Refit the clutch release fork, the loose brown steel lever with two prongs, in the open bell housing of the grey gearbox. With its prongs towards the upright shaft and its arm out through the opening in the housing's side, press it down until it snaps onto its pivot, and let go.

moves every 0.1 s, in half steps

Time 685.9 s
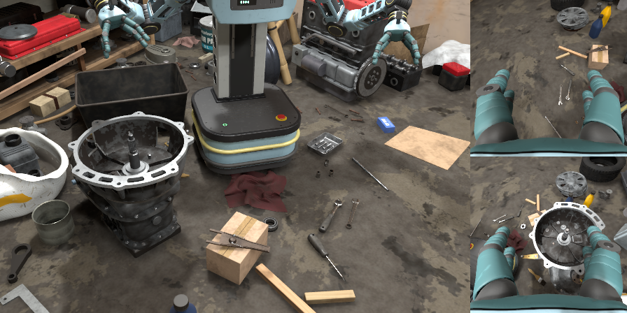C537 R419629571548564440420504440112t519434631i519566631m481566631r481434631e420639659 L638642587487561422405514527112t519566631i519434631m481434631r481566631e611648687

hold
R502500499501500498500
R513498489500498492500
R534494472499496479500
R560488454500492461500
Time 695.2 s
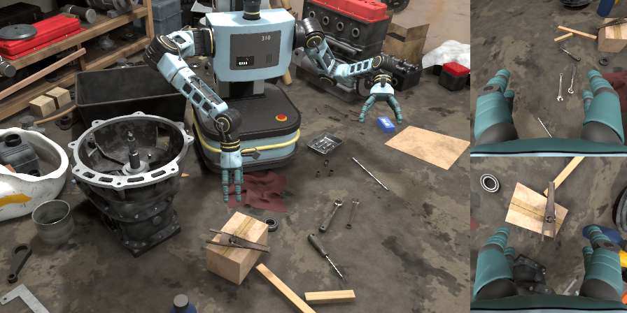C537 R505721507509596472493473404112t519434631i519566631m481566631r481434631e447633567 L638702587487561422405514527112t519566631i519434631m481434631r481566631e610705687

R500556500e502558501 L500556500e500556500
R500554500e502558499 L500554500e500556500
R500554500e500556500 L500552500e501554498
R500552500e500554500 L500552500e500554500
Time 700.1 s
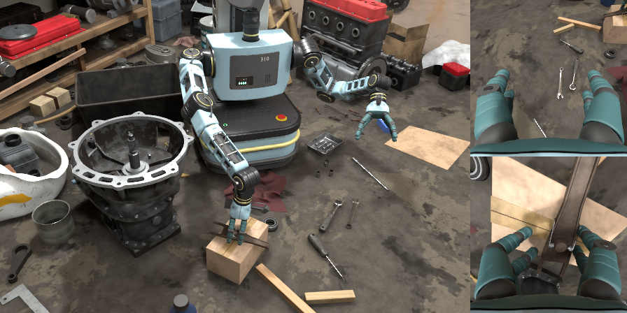C537 R508763506488599501488500401060t519470630i519547635m481544636r481477629e474680564 L638720587487561422405514527112t519566631i519434631m481434631r481566631e611725687

Rt500513498i500478498m500481497r500516496
Rt500489501i500495496m500496495r500481502
Ri500498496m500499495r500474503
Ri500502496m500501495r500471502
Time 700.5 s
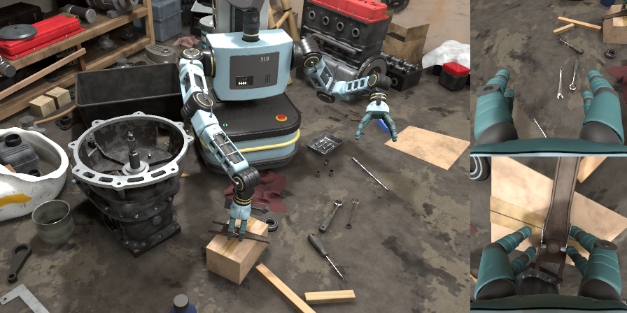C537 R508763506488599502488500401057t519464631i519538631m481538631r481466631e474680564 L638720587487561422405514527112t519566631i519434631m481434631r481566631e611725687

Ri500501498m500501496r500486500
Ri500501500m500501499r500498500
Rm500501501r500504500
hold
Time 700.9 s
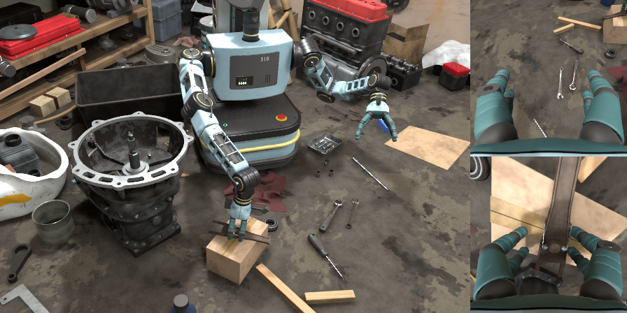C537 R508763506488599502488500401061t519461631i519539630m481539630r481459631e474681564 L638720587487561422405514527112t519566631i519434631m481434631r481566631e611725687

R498498499500502500500m500500502
R495500495500508500500
R492500492499516498500t500501500i500498500m500497501r500502500
R488502489499520496500t500505500i500492500m500492500r500507500
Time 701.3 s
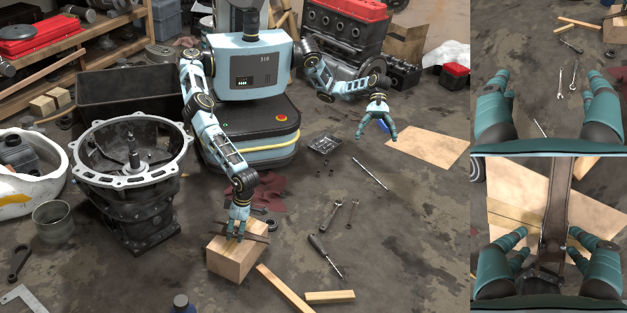C537 R507763505488599502485500401061t519461631i519539631m481539631r481461631e475681564 L638720587487561422405514527112t519566631i519434631m481434631r481566631e611725687

R488500489499520496500t500504500i500496500m500496500r500505500
R492502492499514498500t500505500i500492500m500493500r500508500
R497502495t500501500i500499500m500499500r500502500
Ri500501500m500501500r500499500
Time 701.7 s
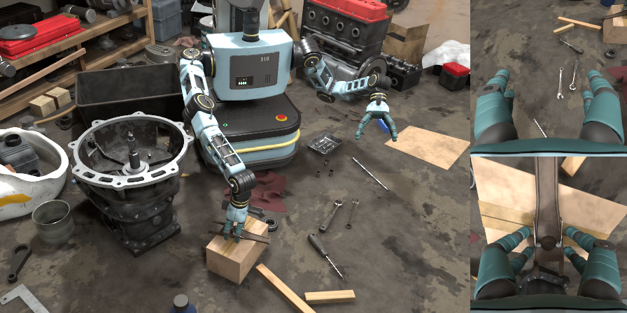C537 R506763504490600502476500403050t519466631i519532631m481533631r481467631e475682565 L638720587487561422405514527112t519566631i519434631m481434631r481566631e611725687

Rr500498500
hold
Rt500501500i500499500m500498500r500502500
R499500502500500500500t500505499i500492499m500491499r500508499
Rt500511498i500483497m500483497r500517497
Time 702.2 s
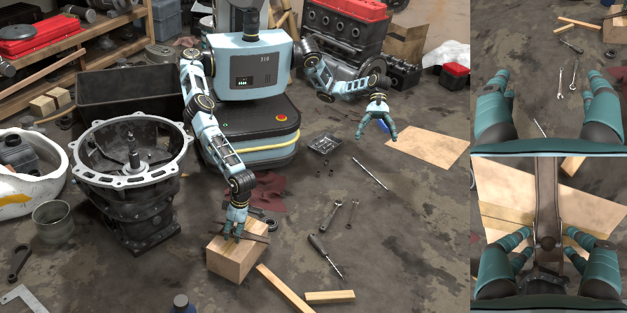C537 R506763504490600502476500403050t519467631i519533631m481532631r481467631e475683565 L638720587487561422405514527112t519566631i519434631m481434631r481566631e611725687

Rt500515497i500477495m500477494r500523495
R498500499t500509498i500486497m500483496r500517496
Rt500502500i500495499m500488498r500512498
Rt500495501i500505501m500499500r500502500
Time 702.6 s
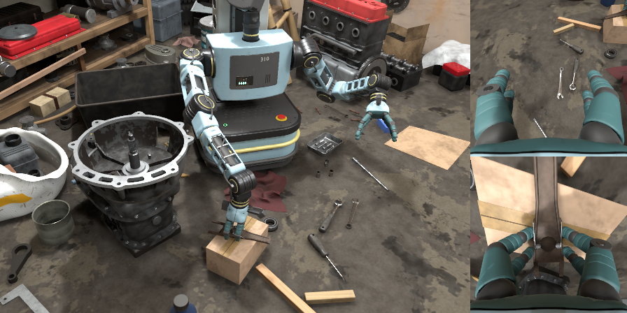C537 R506763504490600502476500403035t519473630i519524630m481530631r481469631e475683565 L638720587487561422405514527112t519566631i519434631m481434631r481566631e611725687

Rt500495501i500506501r500501500
Rt500497501i500503501m500497500r500504500
Rt500504500i500494499m500489498r500511498
Rt500510498i500484496m500480495r500520495
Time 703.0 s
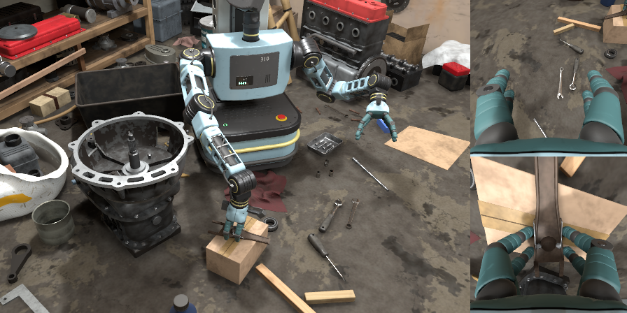C537 R506763504490600502476500403038t519472630i519526630m481530631r481469631e475683565 L638720587487561422405514527112t519566631i519434631m481434631r481566631e611725687

Rt500511497i500483495m500478494r500521494
Rr500521494
Rr500521494
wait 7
R499494502e506492502 L499492502e500492500
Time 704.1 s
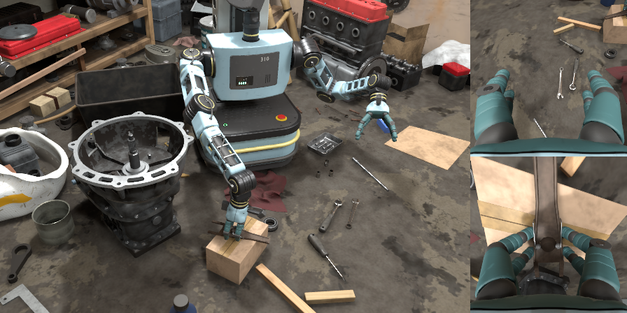C537 R506763504490599502476500403033t519474630i519524630m481529631r481470631e475683565 L638720587487561422405514527112t519566631i519434631m481434631r481566631e611725687

R499486502e506484502 L499484502e500484500
R499474502e506474502 L500472500e500472500
R500458500e504464501 L500462500e500462500
R500446500e502452501 L500450500e500452500
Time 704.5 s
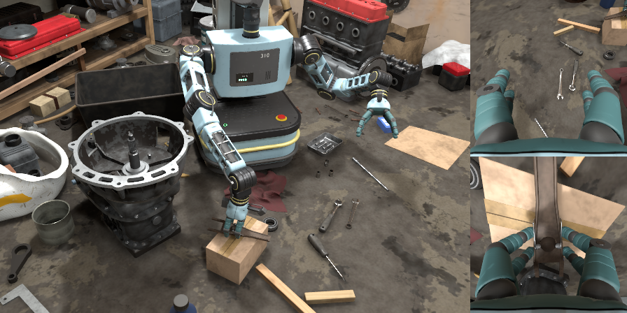C537 R506760504490599503476500403033t519474630i519524630m481529631r481470631e476679565 L638716587487561422405514527112t519566631i519434631m481434631r481566631e611721687

R500436500e498440499 L499440502e502444499
R500426500e493432496 L498430501e507440498
R499430502e494436498 L498432501e507442498
R499436502e498442499 L500438500e504444499
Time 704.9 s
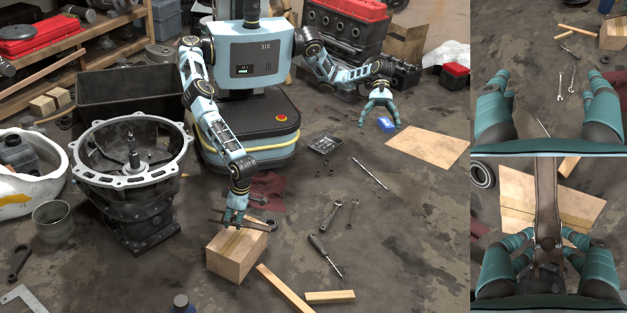C537 R506748504490599502476500403033t519474630i519524630m481529631r481470631e475669564 L638705587487561422405514527112t519566631i519434631m481434631r481566631e612712687

R499442502e502446501 L500444500e501446498
R500442500e502446501 L500444500e500444500
R500440500e502446501 L499442502e500444500
R500438500e500444500 L499440502e502444501
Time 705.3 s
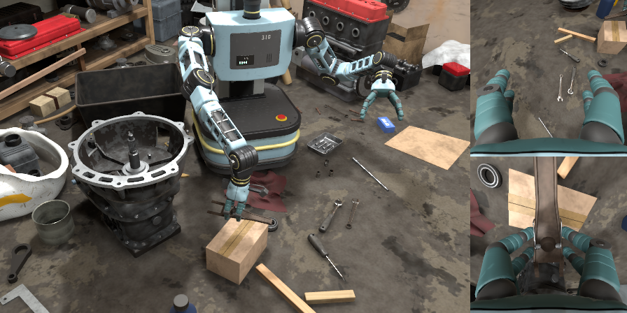C537 R506739504490599502476500403033t519474630i519524630m481529631r481470631e475660564 L638696587487561422405514527112t519566631i519434631m481434631r481566631e612703687

R498442501e500446500 L499444502e500446500
R498444501e502448501 L500446500e500446500
R499444502e502446501 L500444500e500444500
R499440502e502444501 L498442499e501444498
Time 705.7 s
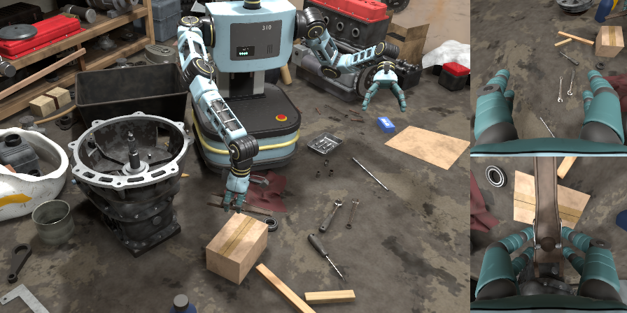C537 R506730504490599503476500403033t519474630i519524630m481529631r481470631e475651564 L638687587487561422405514527112t519566631i519434631m481434631r481566631e612694687

R499440502e502444501 L498442501e500444500
R500440500e502446501 L498442501e500444500
R499440502e502446501 L499442502e502444501
R499440502e502446501 L500442500e502444499
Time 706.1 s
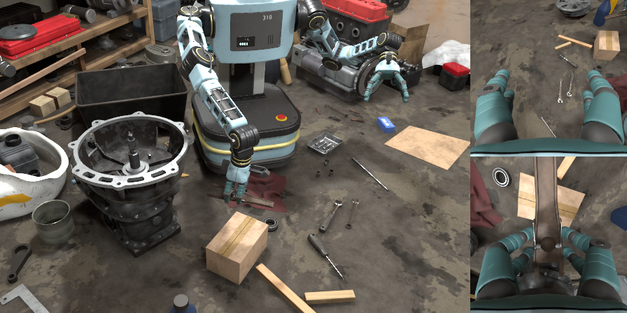C537 R506721504490599503476500403033t519474630i519524630m481529631r481470631e475641564 L638677587487561422405514527112t519566631i519434631m481434631r481566631e612685687

R498440501e502446501 L500444500e501444498
R499440502e502444501 L500442500e501444498
R499440502e502444501 L499442502e500444500
R499440502e502444501 L499442502e500444500
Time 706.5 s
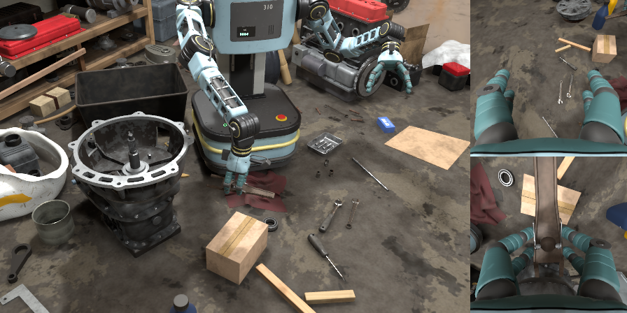C537 R506713504490599503476500403033t519474630i519524630m481529631r481470631e475632564 L638669587487561422405514527112t519566631i519434631m481434631r481566631e612676687

R500442500e504446501 L498442501e500444500
R498442499e504448501 L498444501e500444500
R499444502e504448501 L498446501e500444500
R498448501t500507499e506452502 L499450502e498446501
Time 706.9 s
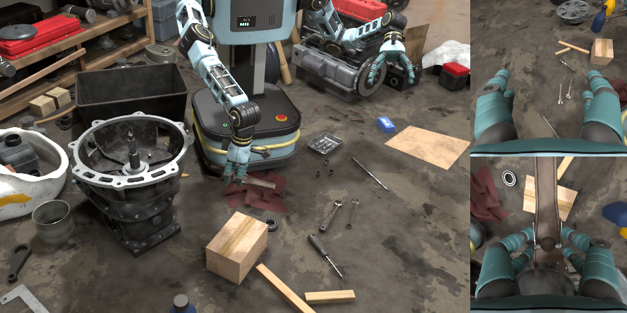C537 R506704503490599503476500403033t519474630i519524630m481529631r481470631e475623564 L638660587487561422405514527112t519566631i519434631m481434631r481566631e612666687

R499458502e508460502 L499460502e495450503
R499470502e509474504 L500470500e498464501
Re506486500
R499490502
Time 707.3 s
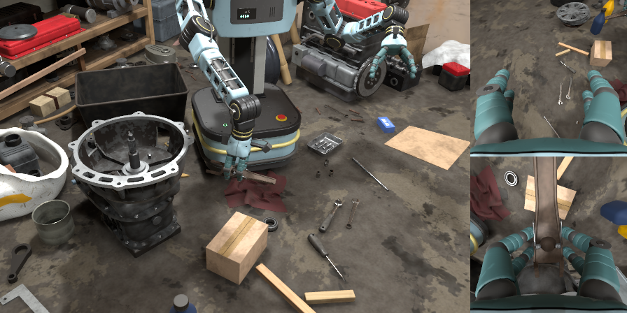C537 R506699504490599503476500403033t519474630i519524630m481529631r481470631e476617565 L638655587487561422405514527112t519566631i519434631m481434631r481566631e611660687

hold
hold
hold
hold
R493480502500496500500
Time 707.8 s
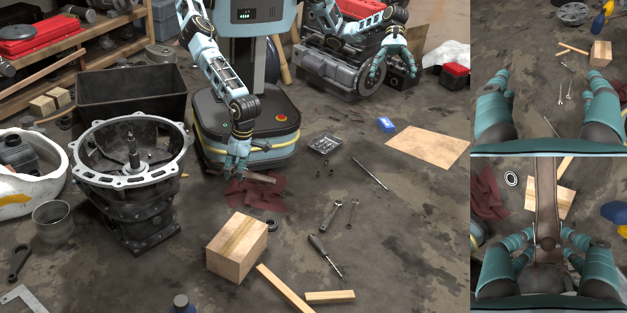C537 R506698504490599502476500403033t519474630i519524630m481529631r481470631e476617565 L638655587487561422405514527112t519566631i519434631m481434631r481566631e611660687

R488464507499490502500
R480440511497480503500
R473422516497472505500
R466402520496466507500
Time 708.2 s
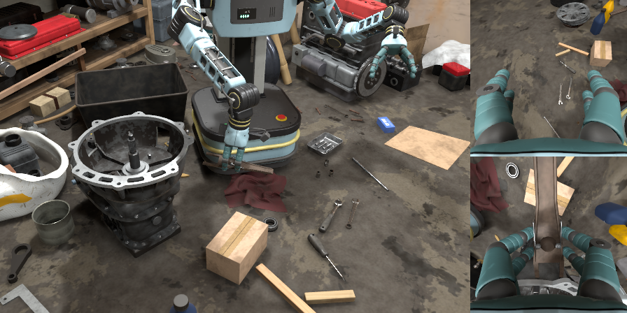C537 R503690505488599500487498401033t519474630i519524630m481529631r481470631e468609563 L638655587487561422405514527112t519566631i519434631m481434631r481566631e611660687

R457392524496460509500e425410501
R447396529497456510500e423414509
R436410533497454512500e415430517
R426432538497454512500e405454523
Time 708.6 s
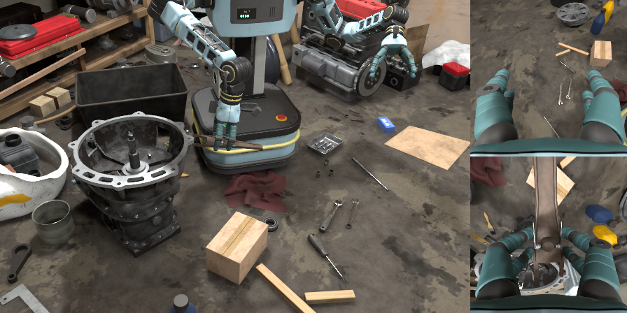C537 R494674509483598493511495401033t519474630i519524630m481529631r481470631e454595564 L638655587487561422405514527112t519566631i519434631m481434631r481566631e611660687

R419450541495454511500
R412468545495452511500
R407480548497452512500e391498544
R402490551497452512500
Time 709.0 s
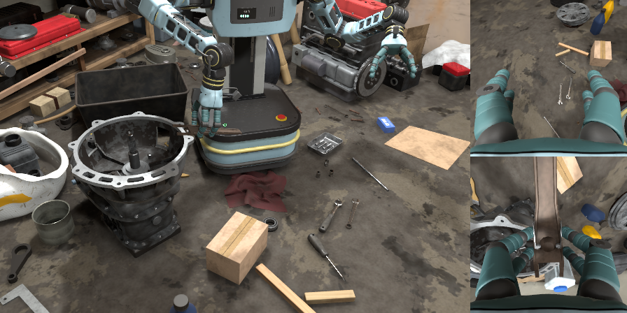C537 R480669516479597485538494408033t519474630i519524630m481529631r481470631e437591569 L638655587486561422405514527112t519566631i519434631m481434631r481566631e611660687

R400496550497454512500
R400498550495454511500e396526566
R400500550497454512500e395534578
R401500553497454512500e399548587
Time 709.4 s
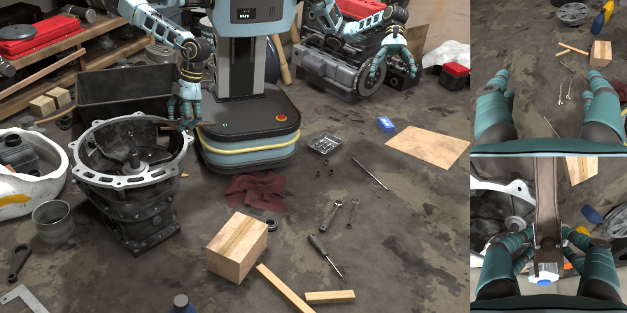C537 R465669523479595477558494419033t519474630i519524630m481529631r481470631e419594580 L638655587487561422405514527112t519566631i519434631m481434631r481566631e611660687

R399500552497454512500
R402498551495454513500
R404498549495456511500
R418498545495460511500
